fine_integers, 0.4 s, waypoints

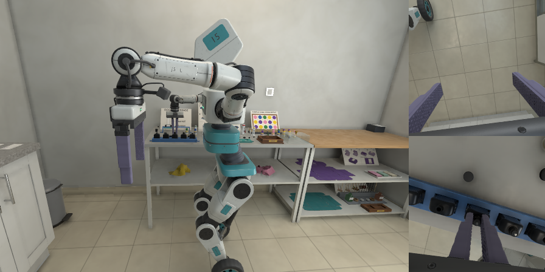R 329 -379 76, 0 0 -100, -99 -16 0, 15. L 386 600 244, 0 0 -100, 0 100 0, 128. Base. Camera 254 1079 469, -11 -96 -28, -99 10 4
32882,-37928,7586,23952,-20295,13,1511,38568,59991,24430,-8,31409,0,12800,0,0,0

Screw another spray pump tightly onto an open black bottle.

32883,-37929,7486,14886,-27643,11,2,38584,59974,24434,-7,31412,3,12800,-4,0,0
